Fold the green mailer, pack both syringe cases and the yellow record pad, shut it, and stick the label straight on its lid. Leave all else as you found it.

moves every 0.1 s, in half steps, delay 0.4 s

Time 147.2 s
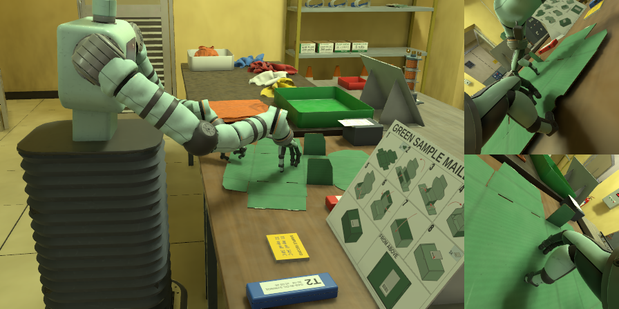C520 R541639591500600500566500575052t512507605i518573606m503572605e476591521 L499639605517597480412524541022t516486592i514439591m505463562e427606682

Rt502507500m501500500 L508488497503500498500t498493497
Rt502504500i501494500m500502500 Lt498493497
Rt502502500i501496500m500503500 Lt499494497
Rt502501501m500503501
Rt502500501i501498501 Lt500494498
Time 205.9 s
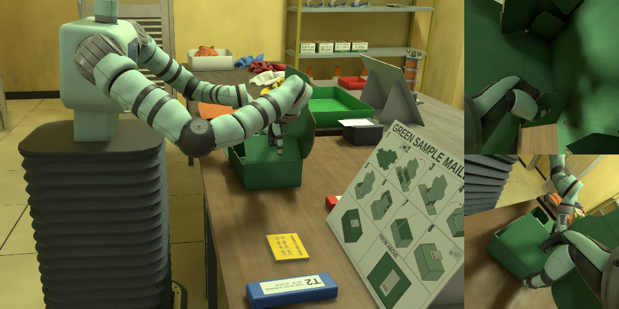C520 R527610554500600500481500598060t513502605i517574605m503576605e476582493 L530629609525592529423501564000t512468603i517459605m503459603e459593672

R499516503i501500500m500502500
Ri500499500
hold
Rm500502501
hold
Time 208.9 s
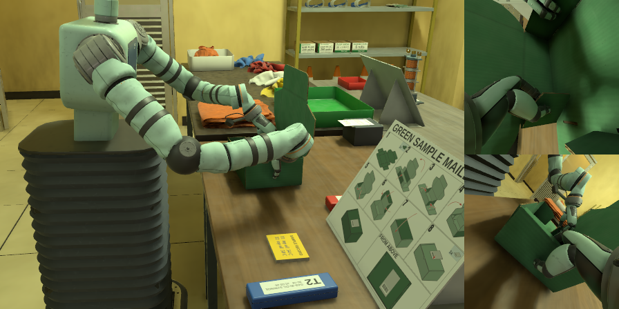C520 R527631554496597522482477596003t513535601i518550604m504551603e468594498 L530629610525592529423501564000t512468603i517459605m503459603e459593672

hold
R501494497
R501496497502500499500
R503506501493500490500
R506516506485502481500
R507520510480502477500t504520490i501481490
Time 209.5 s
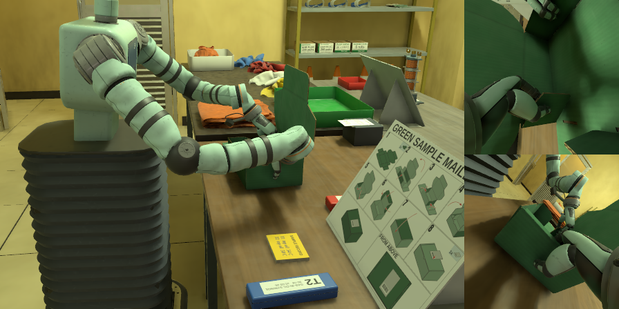C520 R527631553496597525482475595003t512534601i516550604m504551604e468595498 L529629609525592529423501564000t512468603i517459605m503459603e459593672

R506526513480502477500t504519491i501482491m500493496
R507530510489500486500t503521489i501485494m500495498
R506530506t504525487i502485494m500495498
R505528504t504527485m500495498
R502528503i499484493
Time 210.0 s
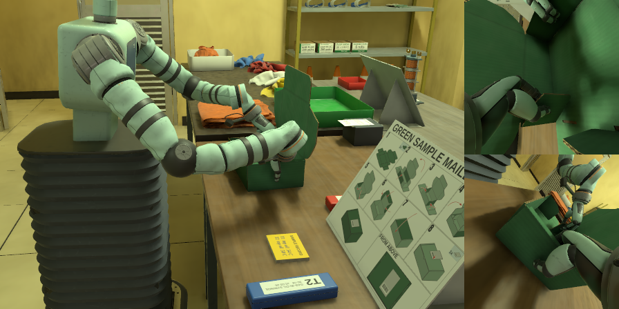C520 R528634554510599513481489598003t513533602i516549603m504550603e466596498 L529629610525592529423501564000t512468603i517459605m503458603e459593672

R501530504t503526486i497485493 Lt506470484i497528480
R501534504498500501500t503525487
hold
hold
hold
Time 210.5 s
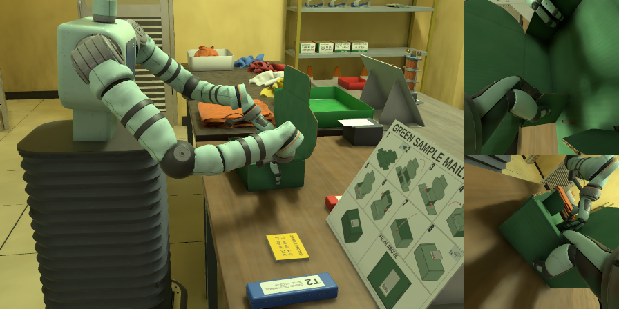C520 R529636554514598510481492598003t514532602i520548603m504549602e465597498 L529629610525592529423501564000t512468603i517459605m503459603e459593672

R499522503499500510500 L490498511501528502500t503483494i498515492m501503499
R494514502498500518500 L480492520501554502500t500499500i500500501m500501500
R492506503496500519500 L481486526498562501500t500501500i500499500m500499500
R489500502498500518500 L483478525498562501500t500499500m500500499
R488500500499500513500 L480464520498548501500t500499499i500500499m500500499
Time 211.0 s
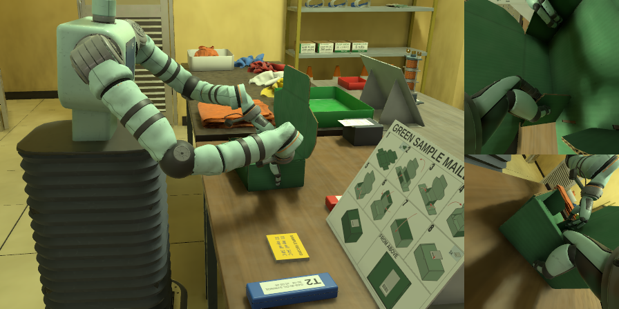C520 R529637554513599509481493598003t512532602i514547603m504549602e465597499 L528629610526592529425500566000t512469604i517460605m503459603e459593672

L477450513498530501500
Rt505524488 L476444506498514501500t501503499i500492500m499494500
R496502498 L476444504493498504500t501500499i500488500
R499502491t505523489i503486494m500495499 L477464520480480510500t501506500i500486499m500488501
R501502483m500495498 L476486537469466515500t501503500i500492500m501494501
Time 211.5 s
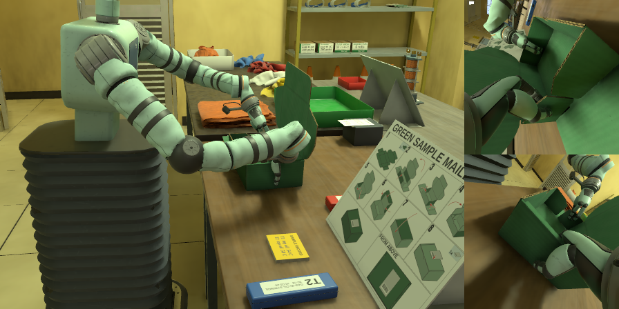C520 R527637555499600506482493598003t511533602i514548603m503549603e469594499 L524623615536592513467500594001t511472604i517460605m503457603e457580689

R501502480t504521490 L475496545464460518500t501508501i500492501m501492502
R502502477t503519491i500486494 L475500545463458517500t500505501m501496501
R501502476t503518492i499487495m500495498 L476500544463458517500t500509501i500491501m500491501
R502502477i499488495 L475500545463458517500t500502500i500498500m500497500
R502502477t504517492i498489495 L473500544463458517500t500506500i500494500m500494500
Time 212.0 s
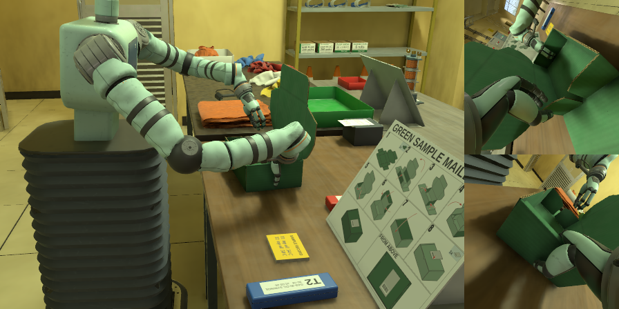C520 R527636552499600507482493598003t512533602i518549604m503550603e468594499 L517614621527596501452513587017t512476604i518447605m503447604e452574698

R500502478501500502500t504517493 L475504542464458518500t500510500i500490500m500490500
R500502486 L474516541465458520500t500516500i500485500m500485500
Rt505520491i500486494m501492497 L475526538465458520500i500487500m500487500
Rt505521491 L474528536467458519500t500507500
L474528536467456519500
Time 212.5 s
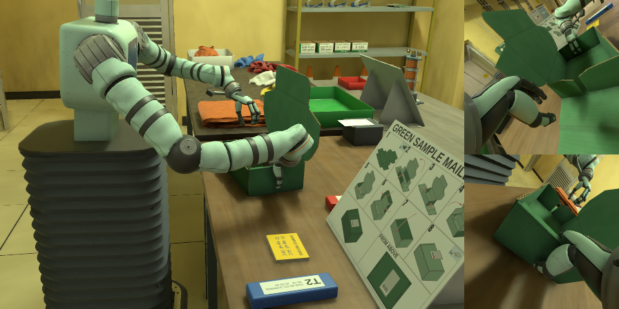C520 R528636547499600507482493598004t511533602i517548604m503551603e468593496 L510614633516595474420528553033t512484605i518439606m503439605e433576707

R498502494507500503500 L474530536467456519500e429542482
R500502493512500504500t504519491 L472530535467458519500e430542476
R500502493514500503500t504518493i499487495m500493498 L471530533467458519500e433538474
R497502492517500504500t504516493m500494498 L474530534469458518500
R497502492517500504500i499488495 L480534525478470514500
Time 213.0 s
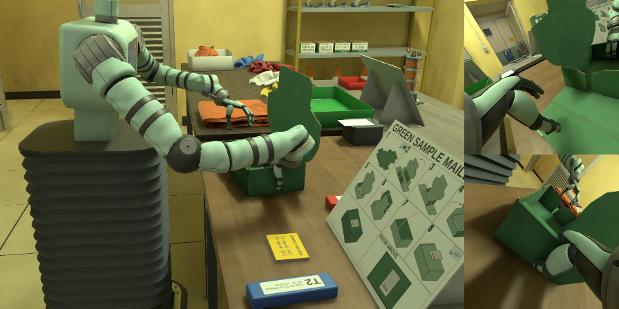C520 R529636546499600508482492598003t512533603i518548604m504550604e468593496 L503621644514585449402520506062t512498605i518424606m503424605e414582708

R498502494514500503500t503515494i499489495 L488538515488484508500
R499502496t503513495i499490496m500495498 L494542509
R498502497t503512495i499491496 L497540502500498500500
R498502497501500502500t503511496i499491497m500496498 L504522476
Ri500492497 L509504451
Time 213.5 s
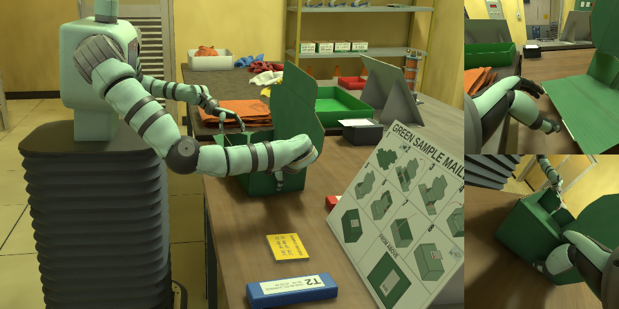C520 R529636545496598521482478596004t512533603i518548604m504550604e468594496 L497630652522572434405501470062t512498605i518424606m503424605e397591701

Rt503513495i500491496m500495498 L507498448
L503496457
R497500502492500498500t503514495i500489496 L496498476
R496500505482500498500t504516493i500488495m499494497 L492500491
R496498505479500497500t504517493i500487495m499493497 L489500498
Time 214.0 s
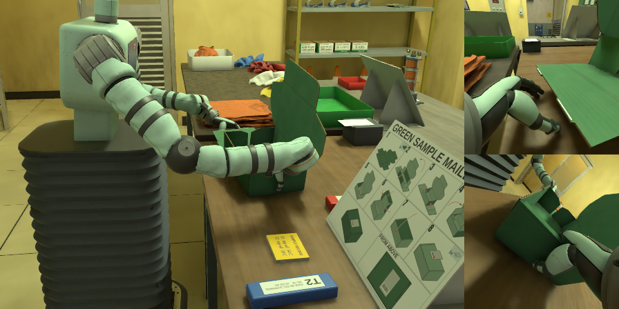C520 R529636545496597523482476595004t512532603i517549604m504551604e468594496 L498637646523571433405500468062t512498605i518424606m503424605e397598695

R496498505479500497500t503513495i499490496m500495498 L490498499
R497494502486500497500t501504499i499497499m501498500 L494498499t501497500i500502500m500502500
R498492501t500499500i500501500m501501500 Lt501491500i500506500m500504499
R498490501i500502500m500502500 L497498499t501484500i500510500m500506500
R497488499t500499500i500502500m500503500 Lt500502500i500497500m500499500
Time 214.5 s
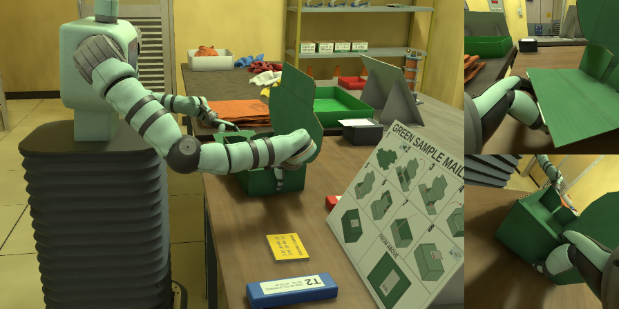C520 R529636546498599511481489598004t512532603i518548604m504550604e468593496 L497638642523571433405500468062t512498605i518424606m503423605e396602691

R497488499t500499500i500503500m500503500
R498484501t501493500i500506500m500506500 Li501491499m500495500
R498454501t501485501i500512501m500511501e507490496 Li501494499
R498426504500502500500t501482500i500514501m499513501 Li500497499m500497500
R497422509500506500500t500487501 Li500501500
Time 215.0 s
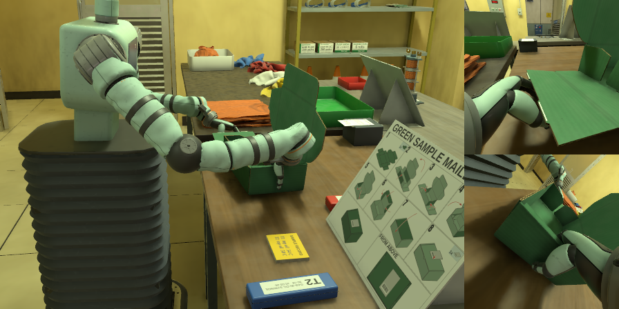C520 R528635546499600507481493598009t511529604i517551604m505553604e469592495 L496638642523571433405500468050t513490605i517428606m504426605e395602691

R494432516498514501500i500506500
R494460530498530501500t500498500
R490490543497546502500 Lm499500500
R488502548496552501500 Li500501500m500501500
R488504548496552501500e484526513 Lm500502500
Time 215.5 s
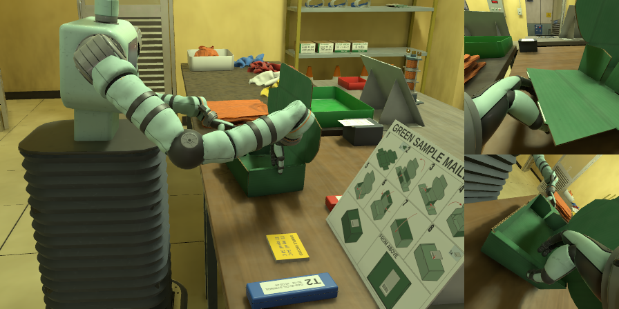C520 R528620548499600506485494599041t512512604i517566605m504566605e470588492 L496638642523571433405500468063t513497605i518422605m504422605e395602691

R488502548496554501500e487526520
R488508548496550501500
R491540542499532498500
R492574532500514500500
R493578519500504500500
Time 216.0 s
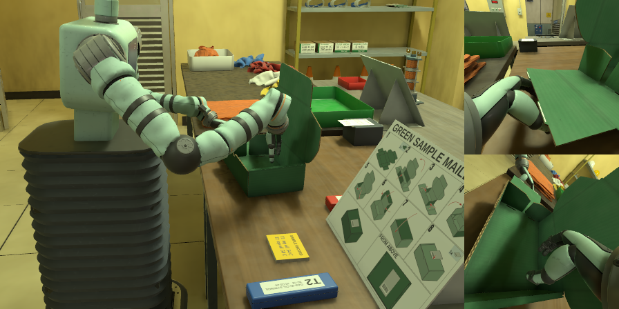C520 R526618560500600501530499595043t512511604i517567605m504567605e467591492 L496638642523571433405500468062t513497605i518423605m504423605e395602691

R495568510
R496554505
R497540499
R498522497
Ri501501500
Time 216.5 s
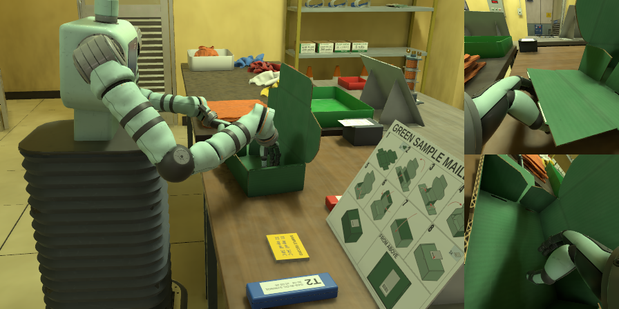C520 R524633569499600500549500587043t512511604i517567605m504567605e462600499 L496638642523571433405500468061t513497605i518424605m504423605e395602691

hold
Ri501501501m500501501
Rt501500501
hold
L501496497i500500501
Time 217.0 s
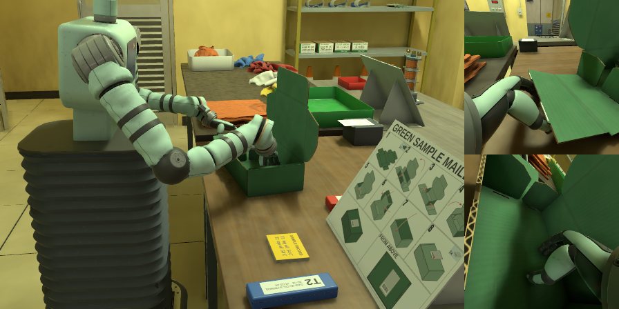C520 R524639569500600500549500587043t512511604i517567605m503567605e460602501 L496638642523571433405500468061t513497605i518424605m504424605e395602691

Ri501502500
hold
L501498497
Rt501499500m499502500
Ri501502500
L487486487500496500500i500500499
Ri501503500m500502501 L463470469500490500500
L450458463503490501500
L453452464504494499500
L473450473509510496500
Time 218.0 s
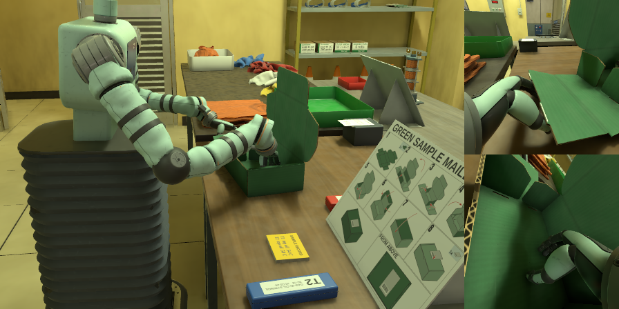C520 R524639569500600500549500587043t513511604i518567605m503567605e460602501 L496637642523571433405500467061t513497605i518423606m504424605e395602691

Ri500502500 L496450483518532491500i501501500
L511456491524548489500
Rt501498501i499501500 L518460491526552488500
L521462491526552488500
Ri499500501 L521464489524552489500
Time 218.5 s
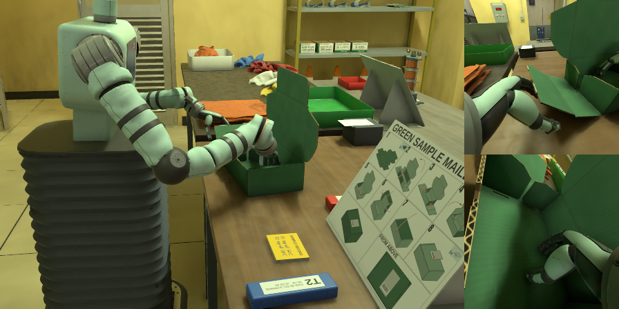C520 R524639569500600500549500587044t513512604i519569605m503568605e460602501 L486626634524574437405504469061t513497605i517423605m504424605e386605683

L522464486524552489500
L525466484527552490500
Ri500499500m501502501 L528468481527552490500i500499500
L529470479524552489500e583456503
L530470476524552489500i500498501e580470491
